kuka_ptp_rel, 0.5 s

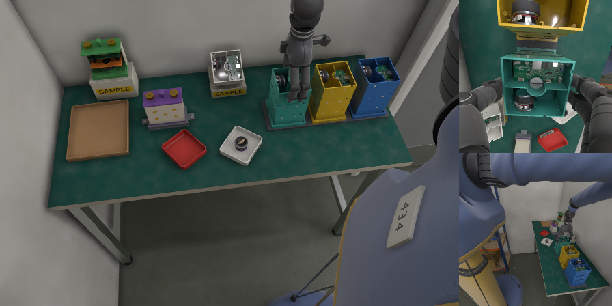R joints 72 104 -102 126 -62 -14 -5, 322 -644 162, 1 0 -100, -39 92 0, 95, tips 0 -58 177, 15 59 178, -15 59 178. Torso joints 891. Base. Camera 287 126 980, 15 -50 -85, -96 -27 -1

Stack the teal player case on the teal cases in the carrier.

PTP_REL {A1 -0.11, A2 -0.01, A3 -0.03, A4 -0.07, A5 0.14, A6 -0.01, A7 -0.08}
GRIP(98.6)
SET_thumb({thumb_x 0.0, thumb_y -15.6, thumb_z 0.9})
SET_index({index_x 0.0, index_y 13.4, index_z 0.0})
SET_middle({middle_x 0.0, middle_y 13.3, middle_z 0.1})
